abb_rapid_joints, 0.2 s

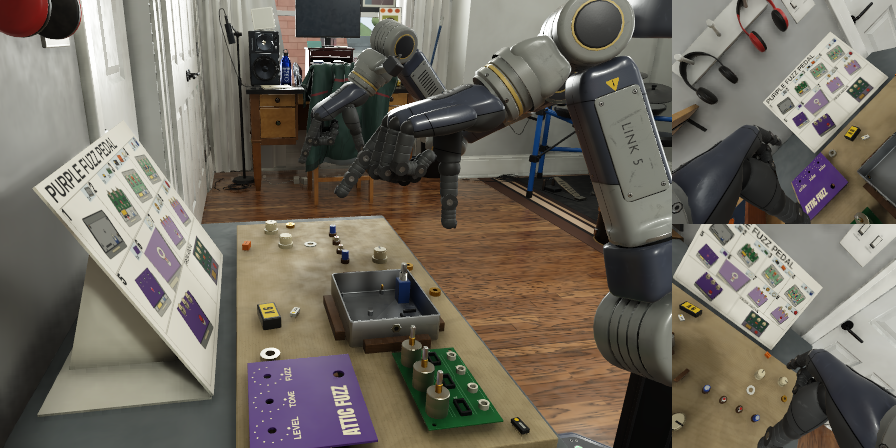R joints 56 63 -53 107 49 -98 26, 506 -277 189, 0 0 -100, 100 0 0, 72, tips 15 -12 123, 15 105 124, 6 43 75, -10 40 66, -22 39 60. L joints 22 48 -25 117 22 -105 9, 515 178 241, 28 2 -96, -94 20 -27, 72, tips 15 12 123, 15 -105 124, 6 -43 75, -10 -40 66, -22 -39 60. Torso joints 487. Base. Camera 669 680 405, -17 -93 -34, -99 17 1
T_ROB_R: MoveAbsJ [55.6,62.9,-53.5,107.2,48.5,-97.5,26.2], vmax, fine, tool0;
T_ROB_R: g_MoveTo 71.5;
T_ROB_R: Set_thumb [15.1,-12.3,123.0];
T_ROB_R: Set_index [15.1,105.2,123.8];
T_ROB_R: Set_middle [6.1,43.3,74.7];
T_ROB_R: Set_ring [-9.8,39.7,65.9];
T_ROB_R: Set_little [-21.5,38.7,59.5];
T_ROB_L: MoveAbsJ [22.2,48.3,-25.0,117.3,21.5,-105.3,8.8], vmax, fine, tool0;
T_ROB_L: g_MoveTo 71.5;
T_ROB_L: Set_thumb [15.1,12.3,123.0];
T_ROB_L: Set_index [15.0,-105.2,123.8];
T_ROB_L: Set_middle [6.0,-43.2,74.7];
T_ROB_L: Set_ring [-9.7,-40.3,66.0];
T_ROB_L: Set_little [-21.5,-38.5,59.7];
Set_torso [486.5];
Set_base [0.0,0.0,0.0];

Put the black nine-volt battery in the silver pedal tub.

T_ROB_R: Set_thumb [14.9,-12.0,123.1];
T_ROB_R: Set_index [15.9,105.6,124.2];
T_ROB_R: Set_middle [6.1,43.3,74.6];
T_ROB_R: Set_ring [-9.8,39.8,65.7];
T_ROB_R: Set_little [-21.3,38.6,60.0];
T_ROB_L: MoveAbsJ [33.0,51.2,-33.2,119.2,31.2,-101.4,10.1], vmax, fine, tool0;
T_ROB_L: g_MoveTo 71.4;
T_ROB_L: Set_thumb [15.1,12.0,123.1];
T_ROB_L: Set_index [14.9,-105.4,124.1];
T_ROB_L: Set_middle [6.0,-43.2,74.6];
T_ROB_L: Set_ring [-9.7,-40.5,66.1];
T_ROB_L: Set_little [-21.3,-38.6,59.2];
Set_base [-0.1,0.0,0.0];
